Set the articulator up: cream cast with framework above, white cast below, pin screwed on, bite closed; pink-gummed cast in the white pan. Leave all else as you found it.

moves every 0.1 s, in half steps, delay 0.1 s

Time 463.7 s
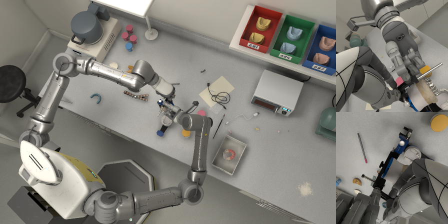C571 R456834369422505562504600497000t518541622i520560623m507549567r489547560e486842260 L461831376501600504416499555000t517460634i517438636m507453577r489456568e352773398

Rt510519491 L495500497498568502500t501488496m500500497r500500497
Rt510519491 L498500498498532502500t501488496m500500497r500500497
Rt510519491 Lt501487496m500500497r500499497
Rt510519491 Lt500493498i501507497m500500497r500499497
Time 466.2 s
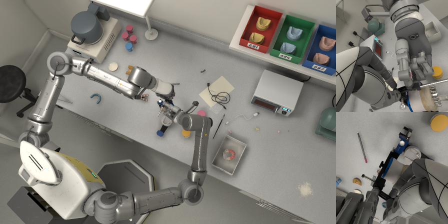C571 R456834369422505562504600497000t518541622i519560624m507549567r489547560e486842260 L461831376501600503404500527000t517461634i517439635m507453578r489456569e350767396

Rt510519491 L496500499500594502500t500489496m500500497r500500497
Rt510519491 L495502497498582502500t500489497m500500497r500500497
Rt510519491 L495504497498546502500t499495499i501508497m500500497r500500497
Rt510519491 L496504499500516502500t499498500i500504499m500500497r500499497
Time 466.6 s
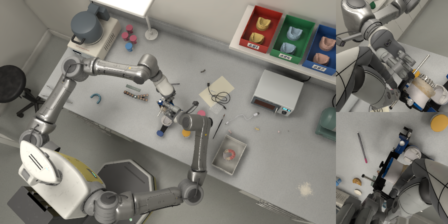C571 R456834369422505562504600497000t518541622i519560624m507549567r489547560e486842260 L461830376503600503439499579000t517459633i518441634m507453575r489456566e359783396

Rt510519491 Lt499497499r500499499
Rt510519491
Rt506512495i502491495 L496506501t500498499i500502499m500500501
Rt501502499i500498499 Lt500499500i500501500m500500501
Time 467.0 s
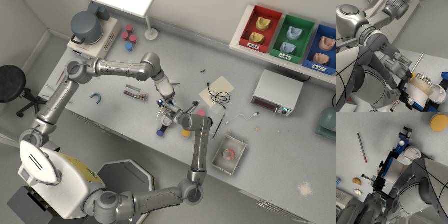C571 R456834369422505562504600497000t518541622i520560624m507549567r489547560e486842260 L461830375502600502444499583000t517460633i518442634m507453573r489455564e361784395

Rt500499500i500501500 Lt500501500i500499500r500501500
hold
Rt500499500i500501500 Lt500501500i500499500
Ri500501500 Lt500501500i500498500
Rt499496500i499504500 Lt499504500i499495500
Rt499493500i499507500m500499505r500498505 Lt499508500i499491500m500500502r500500503
Rt499493500m500499506 Lt498508500i498489500r500500505
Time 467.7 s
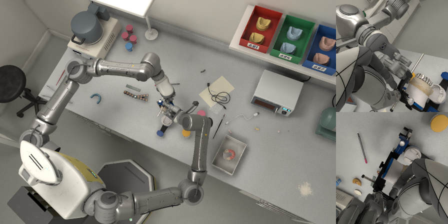C571 R456835369422505562504600497002t518538622i519563624m507549567r489547560e486842260 L461831376502600502444499583000t516462634i518439634m507453573r489456564e361784395

Rt499497500m500500506r500499507 Lt499504501i499492501m500499504r500500506
Rm500500507r500499506 Li500497501m500500502
Rm500500506r500499506 Li500501501m499500502
R500498498m500500502 L496494499t500499500i500502500m499500502r500500501
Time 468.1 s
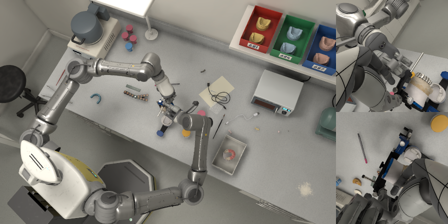C571 R456835369422505562504600497010t517532622i518569624m507548575r489545567e486842260 L461831376502600503444499583013t515469634i516429635m507452576r489456570e361784395

R509498491m500500502 L496490501m500500502r500500501
R519496481 L496484501m500500502e507490493
R530496473r500500501 L496482499m500500502
R543496463m500500502 L495482497
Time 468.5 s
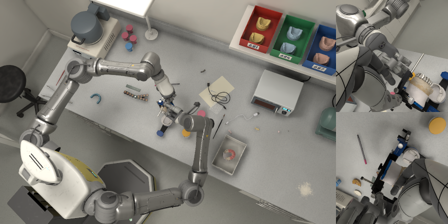C571 R459834367422505562504600497010t517533622i518569624m507548579r489544571e486841258 L461830376502600503444499583011t515469634i517430635m507453578r489456571e361783395

R555494453
R566496445 Lm500500501
R571496440
R573496440e505492465
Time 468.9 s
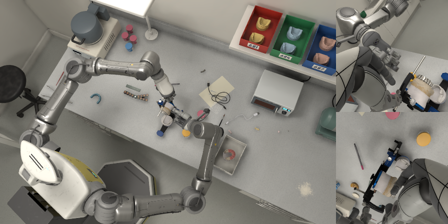C571 R471834358422505562504600497010t517533622i518569624m507547580r489544571e488839250 L460828376502600503444499583011t515468634i517430635m507453580r489456571e361781394

R573496438
R561496448
R532496471
hold
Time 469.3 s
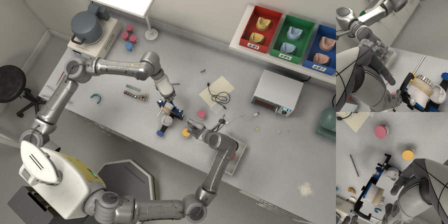C571 R486833345422505562504600497010t517533622i518569624m507547580r489544572e489837241 L460828376502600503444499583011t515468634i517430635m507453580r489456571e361781395

hold
hold
hold
L492496489500486500500
